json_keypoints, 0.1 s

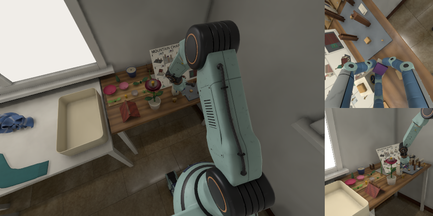R 550 -127 96, 17 -40 -90, -36 82 -44, 18, tips 0 -15 144, 17 8 146, -16 8 146. Base. Camera 38 189 763, 52 -17 -84, -31 -95 0
{"arm": {"points": [528.6, -78.5, 204.1, 556.4, -142.4, 104.6, 542.6, -111.1, 87.9], "thumb": [0.0, -14.7, 144.5], "index": [16.8, 7.7, 145.9], "middle": [-16.1, 7.8, 145.6]}, "base": [0.0, 0.0, 0.000]}

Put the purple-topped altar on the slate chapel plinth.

{"arm": {"points": [530.7, -79.8, 241.2, 570.9, -135.9, 142.4, 559.0, -120.1, 131.2], "thumb": [0.0, -12.8, 143.9], "index": [4.7, 5.5, 140.8], "middle": [-3.3, 6.2, 140.5]}}
